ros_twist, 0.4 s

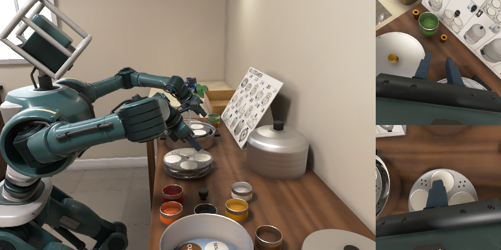R 494 -66 904, 61 7 -79, 12 -99 0, 0. L 591 289 910, 59 33 -73, 47 -88 -1, 32. Base. Camera 293 -973 1315, 17 93 -34, 98 -19 -2

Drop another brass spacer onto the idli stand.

right_twist: {linear: {x: -0.051, y: -0.197, z: -0.018}, angular: {x: 0.00, y: 0.00, z: -0.06}}
right_gripper: {position: 0.000}
left_twist: {linear: {x: 0.132, y: 0.025, z: -0.055}, angular: {x: 0.05, y: -0.11, z: 0.54}}
left_gripper: {position: 0.032}
cmd_vel: {linear: {x: 0.000, y: 0.000}, angular: {z: 0.000}}
